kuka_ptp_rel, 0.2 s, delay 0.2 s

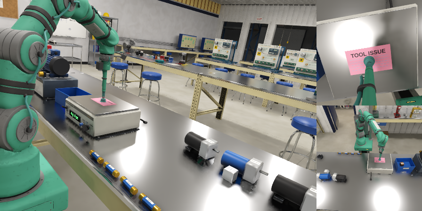R joints -33 14 17 80 -23 81 9, 528 300 113, 0 0 -100, 0 -100 0, 0. Torso joints 532. Camera -67 -669 459, 69 67 -28, 72 -68 13

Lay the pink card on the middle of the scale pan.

PTP_REL {A1 0.02, A2 -0.03, A3 0.07, A4 0.06, A5 0.05, A6 -0.14, A7 0.03}
GRIP(40.0)
